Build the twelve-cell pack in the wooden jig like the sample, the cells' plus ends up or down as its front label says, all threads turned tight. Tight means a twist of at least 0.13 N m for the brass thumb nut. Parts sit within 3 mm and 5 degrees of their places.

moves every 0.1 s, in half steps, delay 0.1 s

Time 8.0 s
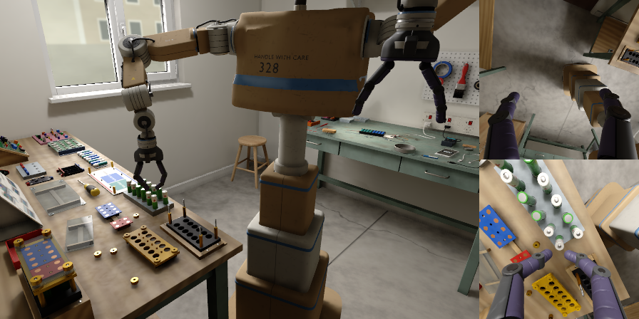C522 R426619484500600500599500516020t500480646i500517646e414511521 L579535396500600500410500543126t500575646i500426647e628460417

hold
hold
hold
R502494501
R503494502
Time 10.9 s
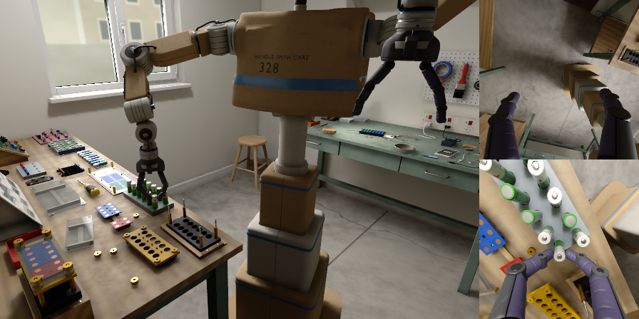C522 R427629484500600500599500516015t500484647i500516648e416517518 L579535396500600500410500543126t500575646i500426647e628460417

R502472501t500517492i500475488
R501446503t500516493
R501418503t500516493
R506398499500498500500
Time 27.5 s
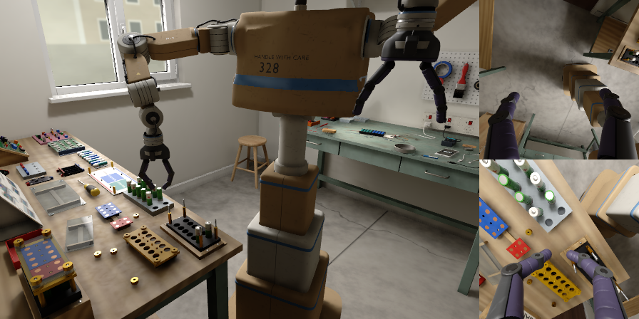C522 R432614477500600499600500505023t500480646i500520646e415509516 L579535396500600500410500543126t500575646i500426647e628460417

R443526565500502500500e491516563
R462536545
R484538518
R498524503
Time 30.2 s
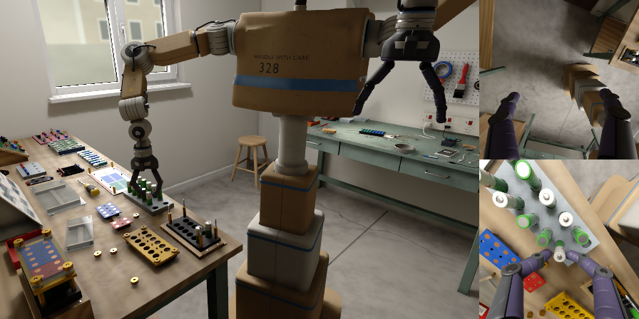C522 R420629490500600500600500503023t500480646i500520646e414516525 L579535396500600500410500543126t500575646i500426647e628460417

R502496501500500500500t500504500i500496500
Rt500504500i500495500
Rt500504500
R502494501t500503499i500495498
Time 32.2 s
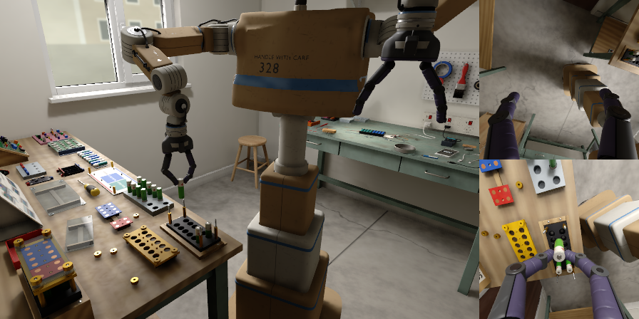C522 R458602459500600500585500552012t500485645i500514646e425505494 L579535396500600500410500543126t500575646i500426647e628460417

R573500444500470500500
R560506453500472500500
R540516471498484499500
R521524485498494499500
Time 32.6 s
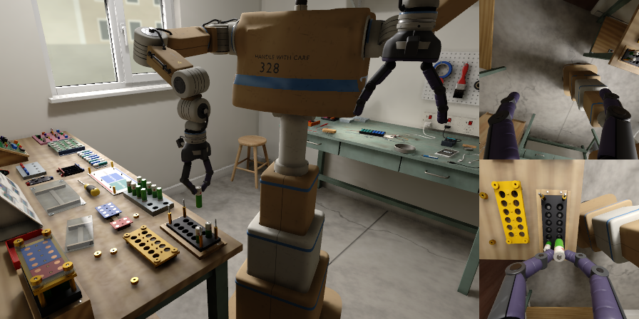C522 R472603447500600501572500569012t500485645i500514646e438506480 L579535395500600500410500543126t500575646i500426647e628460417

R507518497
R499506502
R499500502
hold
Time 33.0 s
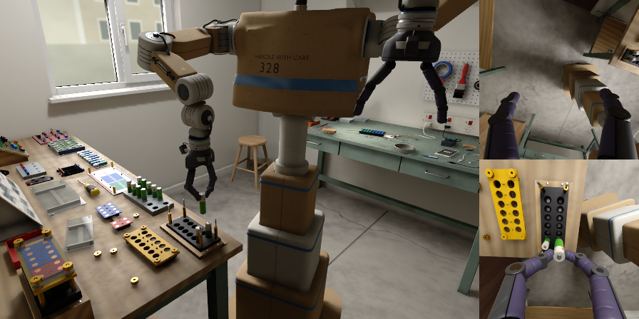C522 R474607446500600500571500570012t500485645i500514646e442509478 L579535396500600500410500543126t500575646i500426647e629460417

hold
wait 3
R497498505
hold
hold
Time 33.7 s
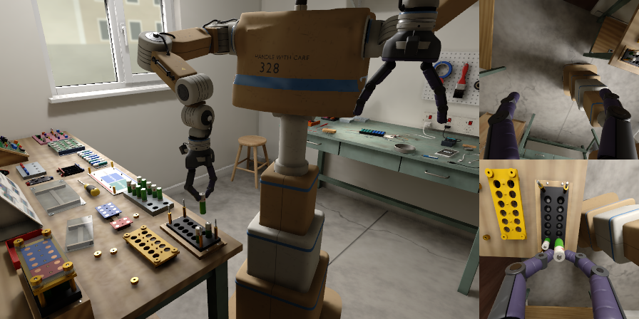C522 R474607446500600500572500570012t500485645i500514646e441509478 L579535396500600500410500543126t500575646i500426647e629460417

hold
R501522503
R501550503
R501568503
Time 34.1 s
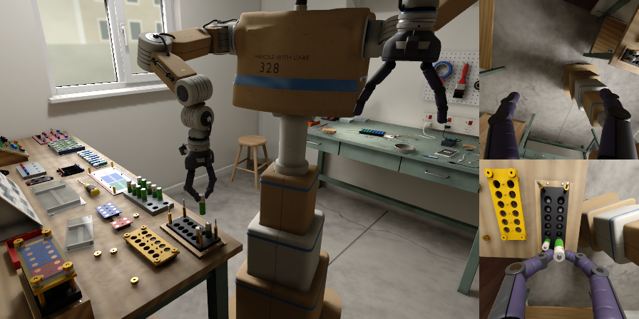C522 R474609446500600500572500570012t500485645i500514646e442510478 L579535396500600500410500543126t500575646i500426647e628460417

R501572503
R501558503
R501538503
R500526504
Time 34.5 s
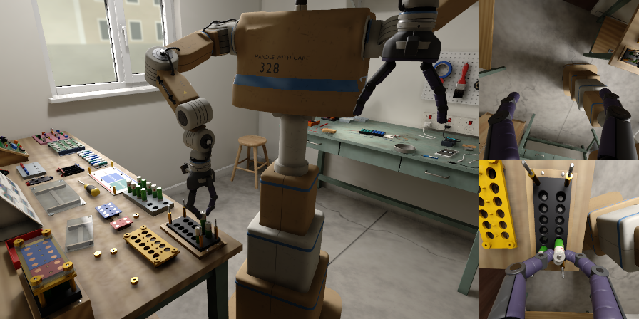C522 R474624446500600501572499570012t500485645i500514646e446520477 L579535396500600500410500543126t500575646i500426647e628460417

R500520504
R499510502
R499502502
hold
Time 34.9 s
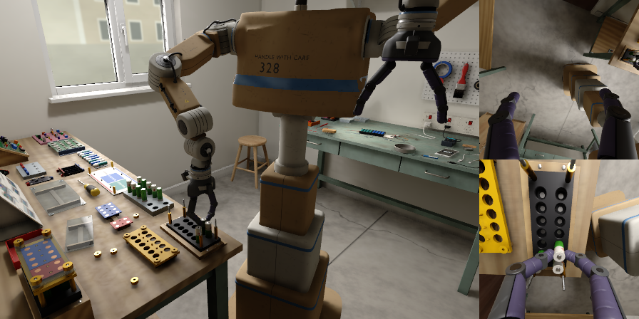C522 R474629446500600500572500570012t500485645i500514646e447523478 L579535396500600500410500543126t500575646i500426647e629460417

R501498503
hold
hold
Rt500511495i500483492
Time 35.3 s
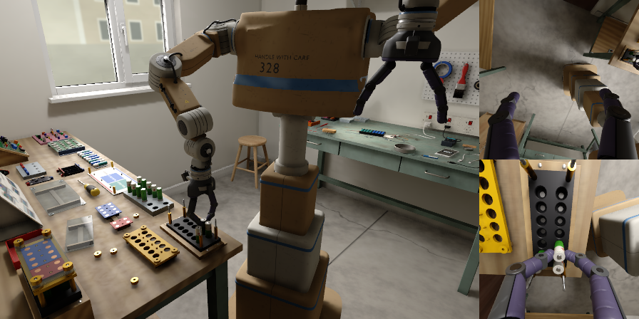C522 R474629446500600500572500570012t500485645i500514646e448524478 L579535396500600500410500543126t500575646i500426647e628460417

R498498503500498500500t500504499i500494498
Rt500499500i500501500
R501494503500502500500t500497500i500503500
R501476503t500496500i500503500e500484493
R497454505e486466496
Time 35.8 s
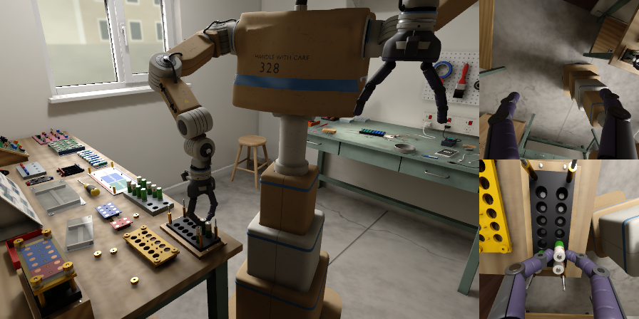C522 R474629446500600500571500570016t500483646i500516647e447523478 L579535396500600500410500543126t500575646i500426647e628460417

R489434514500502500500t500499500i500502500
R478428528500506500500t500499500
R458448549500516500500
R441478567500526500500i500501500
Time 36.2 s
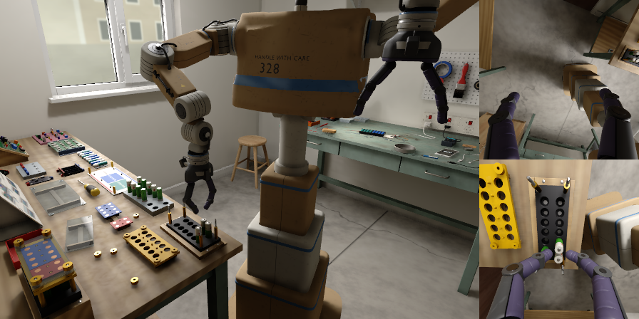C522 R472616448500600500573500568021t500481646i500518646e441515479 L579535395500600500410500543126t500575646i500426647e628460417

R432492578500530500500
R430498581501528498500
R431498580503528499500
R432498578502528501500e451488578
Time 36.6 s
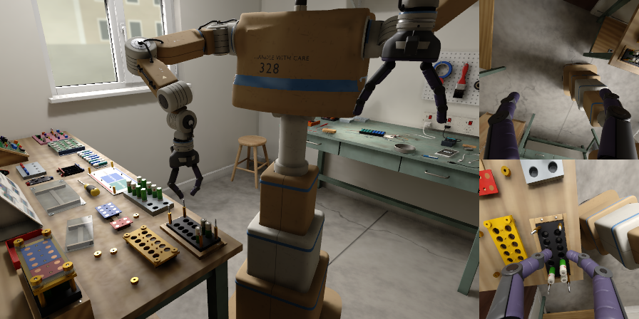C522 R458614464500600499585500552022t500480646i500519646e426513494 L579535396500600500410500543126t500575646i500426647e629460417

R430498581500528500500e456486586
R431498580500528500500
R431498580500528500500
R430498581502528501500
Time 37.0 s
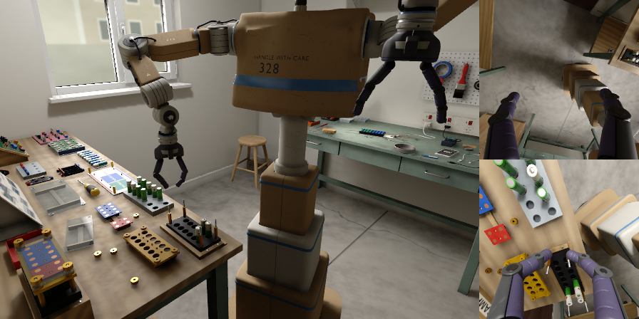C522 R443614480500600500594500533022t500480646i500519646e416510513 L579535396500600500410500543126t500575646i500426647e628460417

R431498580502528501500
R433502576500528500500
R441514567500524500500
R455526552500518500500
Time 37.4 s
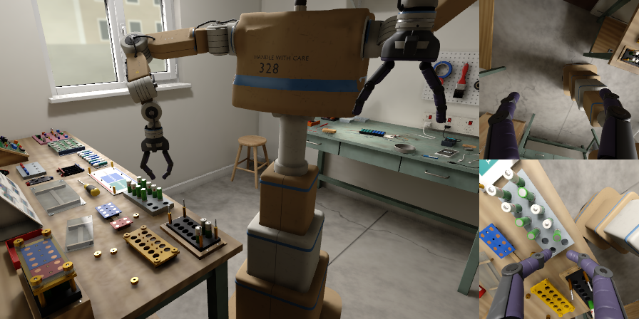C522 R429614495500600500599500515022t500480646i500519646e412508536 L579535396500600500410500543126t500575646i500426647e628460417

R474534531501512503500
R493534512
R501522503500500500500
hold
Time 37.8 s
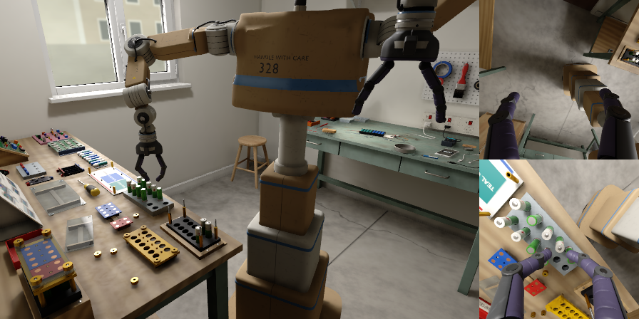C522 R421622505500600500600500503022t500480646i500519646e412511541 L579535396500600500410500543126t500575646i500426647e628460417

hold
hold
hold
hold
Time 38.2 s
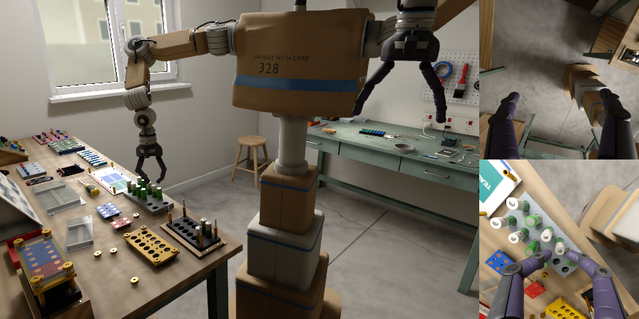C522 R420623505500600500600500503022t500480646i500519646e412511540 L579535396500600500410500543126t500575646i500426647e628460417

R504498500
R506496499
hold
hold
hold
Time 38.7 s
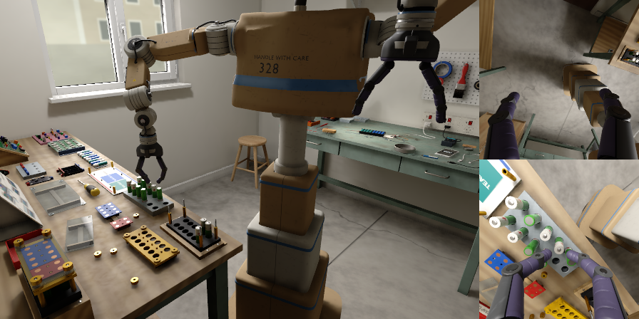C522 R421622504500600500600500503022t500480646i500519646e412511540 L579535396500600500410500543126t500575646i500426647e628460417

R502510501
R502524501
R502526501
R503520502
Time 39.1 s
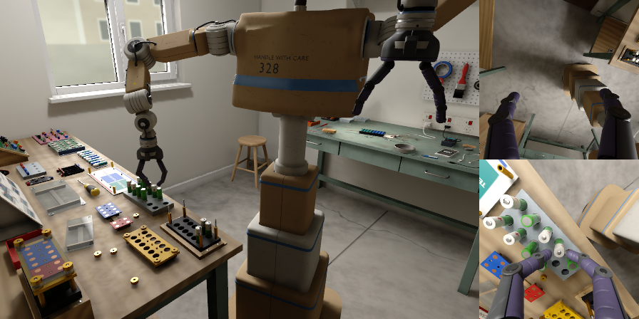C522 R421626504500600500600500503022t500480646i500519646e413513539 L579535396500600500410500543126t500575646i500426647e628460417

R504510500
R502504501
hold
hold
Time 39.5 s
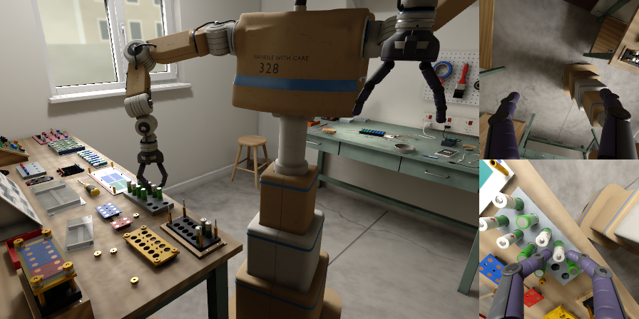C522 R421629504500600500600500503022t500480646i500519646e413515537 L579535396500600500410500543126t500575646i500426647e628460417

hold
Rt500504500i500495500
R503496502500498500500
Rt500504500
R502498501499502502500t500504500i500495500
Rt500503499i500494498
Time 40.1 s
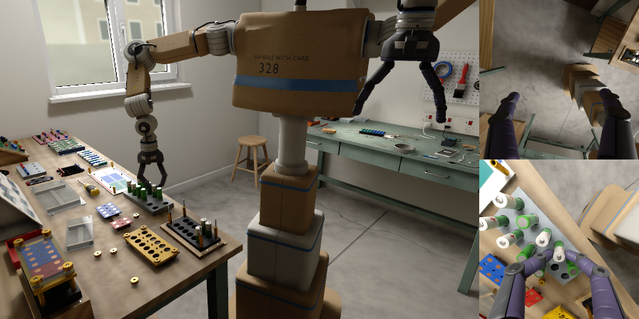C522 R421629504500600500600500504016t500484646i500516647e413515537 L579535396500600500410500543126t500575646i500426647e628460417

R502492501500500500500t500509496i500486494
R502472501t500514493i500478489
R503448499t500515493i500477489
R503418502t500515493i500477489
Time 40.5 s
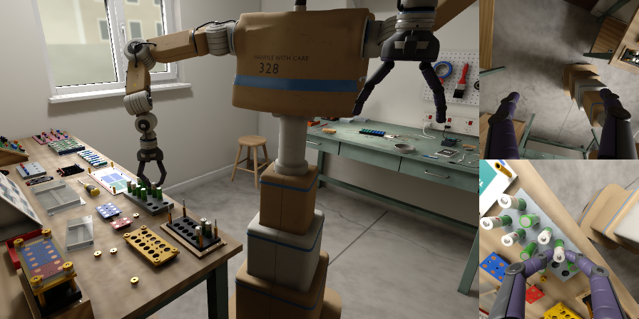C522 R421625504500600500600500503012t500485645i500514646e413513538 L579535396500600500410500543126t500575646i500426647e628460417

R506398499500498500500t500515494
R517400480500488500500
R533418459502476501500e494470468
R549452434503462499500
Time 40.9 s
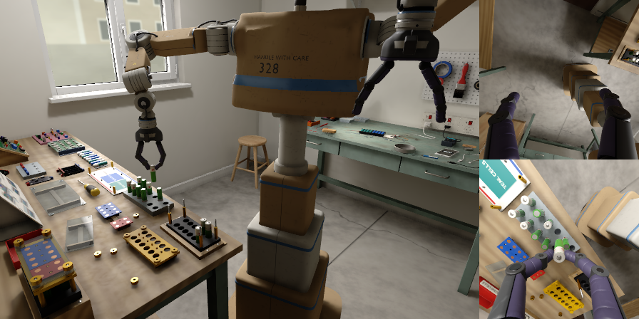C522 R423606501500600499600500509012t500485645i500514646e412506546 L579535396500600500410500543126t500575646i500426647e628460417

R559482417503450499500
R567496412502446501500
R571496410500444500500
R569496413498446499500
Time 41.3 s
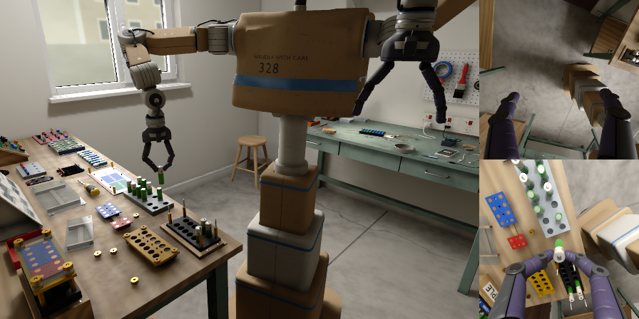C522 R436602483499600500590500544012t500486645i500514646e412504525 L579535395500600500410500543126t500575646i500426647e628460417

R567496412498446499500
R567496412500446500500
R568496410500446500500e556498396
R565498411498446499500e562496404
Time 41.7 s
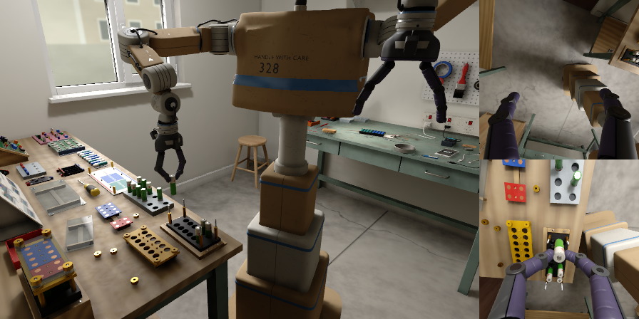C522 R450602464500600501564500577012t500486645i500514646e420505502 L579535396500600500410500543126t500575646i500426647e628460417

R563498414498448499500e566498414
R564500417498444499500e571500420
R556502426497446501500
R537512448497466501500
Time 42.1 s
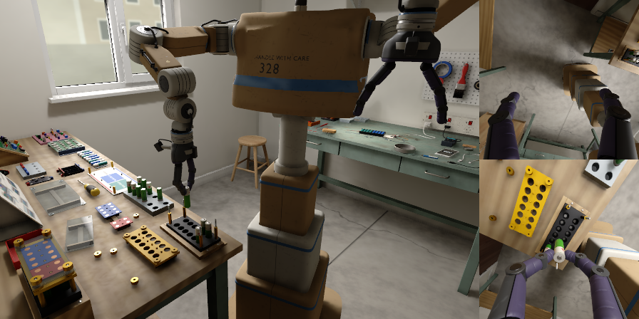C522 R464603445500600501528499596012t500486645i500514646e434504483 L579535396500600500410500543126t500575646i500426647e628460417

R519528477
R506522494
R500508500
hold
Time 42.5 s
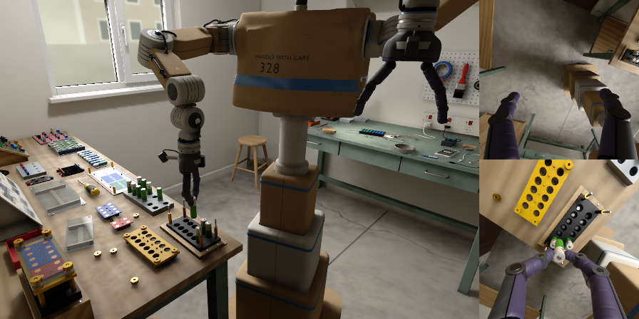C522 R468607439500600500518500598012t500486645i500514646e443507477 L579535396500600500410500543126t500575646i500426647e629460417

hold
hold
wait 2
R497498505
hold
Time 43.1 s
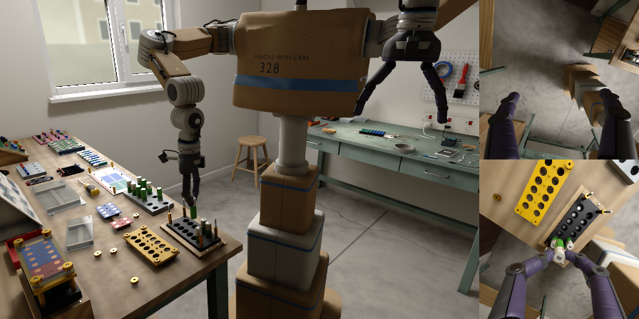C522 R468607439500600500519500598012t500486645i500514646e443507477 L579535396500600500410500543126t500575646i500426647e629460417

hold
hold
R498522503
R498548503501500498500
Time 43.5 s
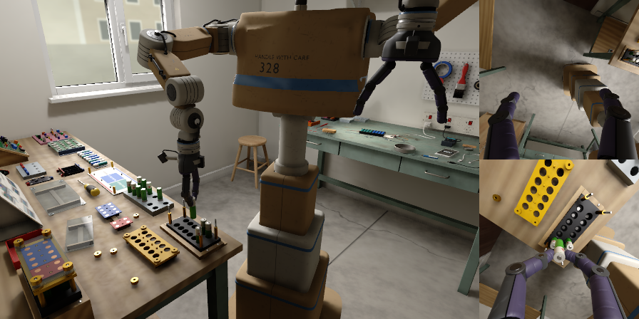C522 R467607440500600500519500598012t500486645i500514646e442507477 L579535396500600500410500543126t500575646i500426647e629460417

R498568503
R498572503
R499558502
R499538502
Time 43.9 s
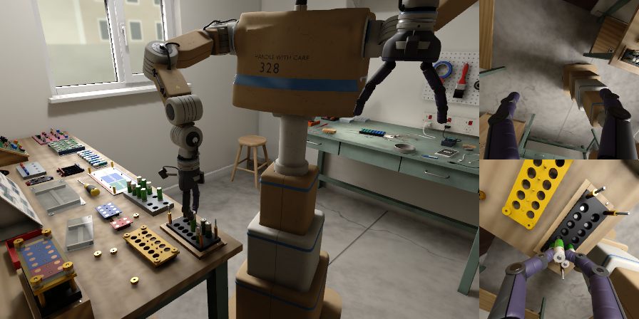C522 R467621440501600501519499598012t500486645i500514646e446517476 L579535396500600500410500543126t500575646i500426647e629460417

R501526503
R500518504
R500510504
hold
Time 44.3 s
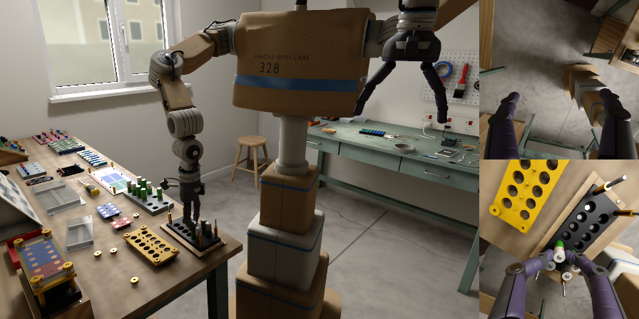C522 R467628440501600501519499598012t500486645i500514646e449522476 L579535396500600500410500543126t500575646i500426647e629460417

R499498502
R499498502
hold
hold
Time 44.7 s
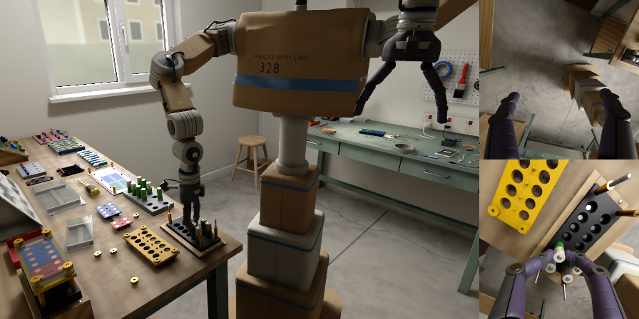C522 R467629439501600501519499598012t500486645i500514646e449523476 L579535396500600500410500543126t500575646i500426647e629460417

Rt500511495i500482492
R500498504498498499500t500504499i500494498
Rt500499500i500501500
R498494503500502500500t500497500i500503500
R499474502t500497500i500503500
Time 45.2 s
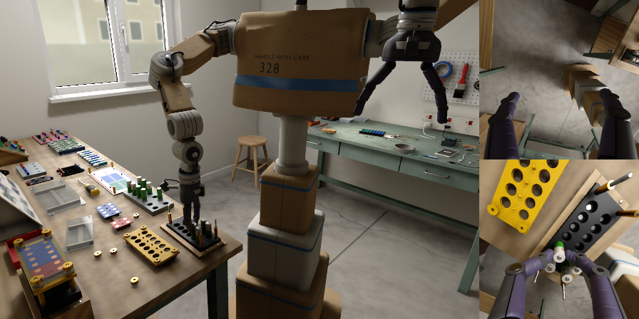C522 R467629440501600500518500598014t500485646i500515646e448522477 L579535396500600500410500543126t500575646i500426647e629460417

R500452504
R491432518500506500500
R479426534500518500500t500499500i500502500
R461450558500536500500t500498500
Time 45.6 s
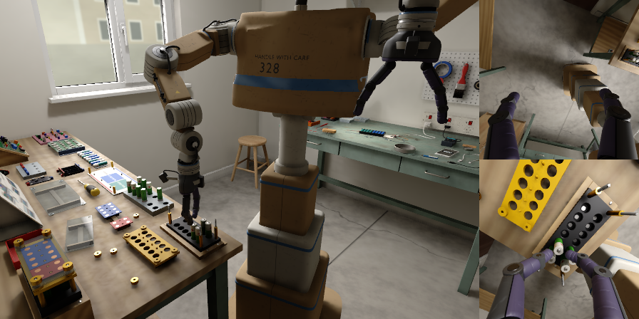C522 R466620441501600500521500598019t500482646i500518646e444517478 L579535395500600500410500543126t500575646i500426647e629460417

R447480580501552498500e432488559
R440494592501560498500
R441498590503560499500
R442498593502560501500
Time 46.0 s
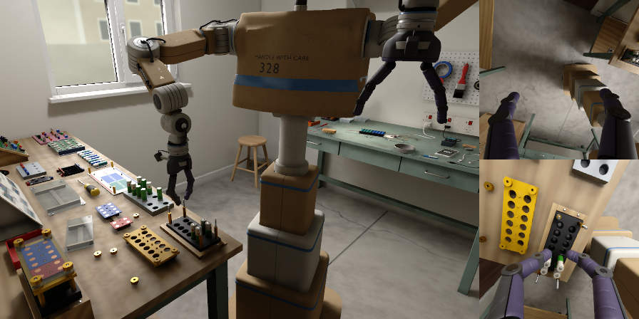C522 R458614453501600499548500588023t500480646i500519646e429512491 L579535396500600500410500543126t500575646i500426647e629460417

R440498592502558501500
R442500589500556500500
R444500590500558500500
R442498589502558501500
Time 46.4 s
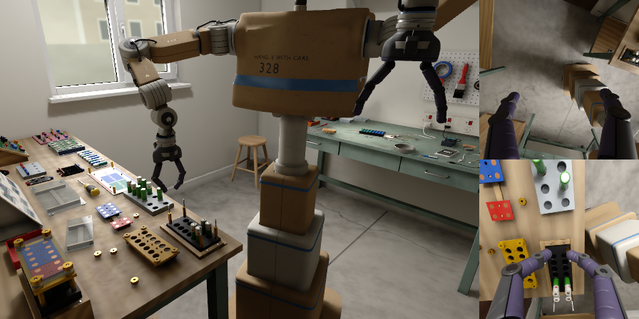C522 R443614475500600499584500555023t500480646i500519646e417512511 L579535396500600500410500543126t500575646i500426647e628460417

R442500589503558499500
R447512580500554500500e490494581
R459526566500544500500e496496556
R473536542502526501500e500510526
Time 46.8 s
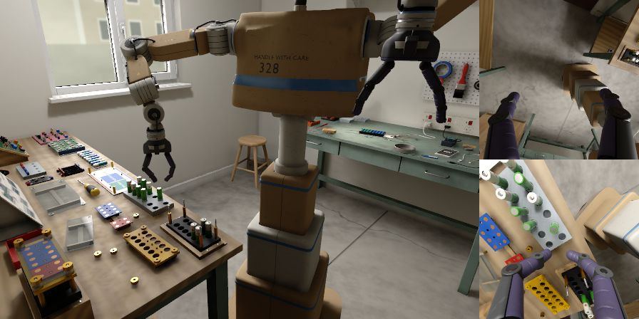C522 R431615493500600499599500515023t500480646i500520646e413511532 L579535396500600500410500543126t500575646i500426647e628460417

R491536518502510501500e503518499
R500522504
hold
hold
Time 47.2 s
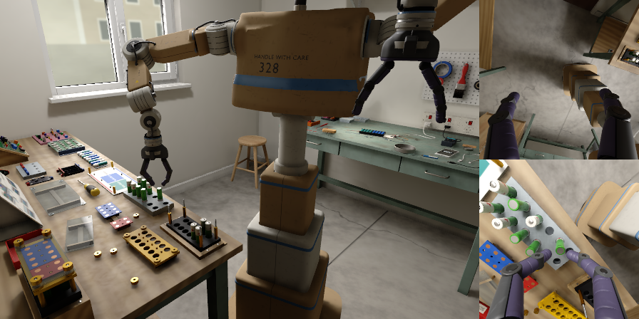C522 R427622499500600500600500503023t500480646i500520646e413513534 L579535396500600500410500543126t500575646i500426647e628460416

hold
hold
R503498499
R503504499
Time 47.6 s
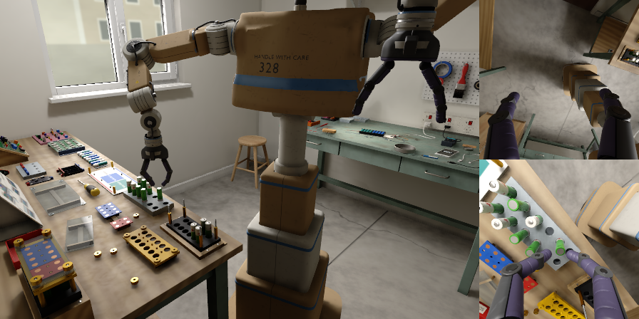C522 R427623499500600500600500503023t500480646i500520646e413514535 L579535396500600500410500543126t500575646i500426647e628460417

R502516501
R502524501
R503524502
R502516501
